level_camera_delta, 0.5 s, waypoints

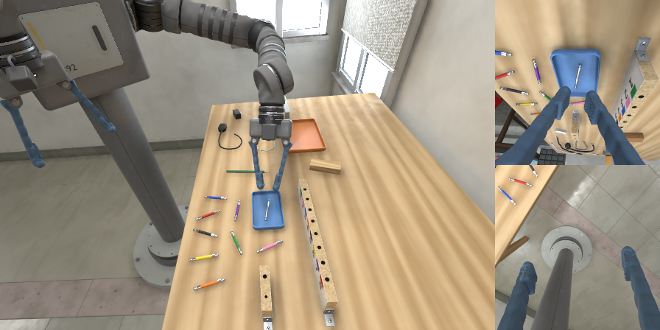R -373 258 390, 0 100 0, -67 0 -74, 124. L 17 443 417, -10 86 -49, 98 0 -20, 22. Camera 523, -6 67 74, 100 8 0

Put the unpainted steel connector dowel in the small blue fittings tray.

L502457514500500500534
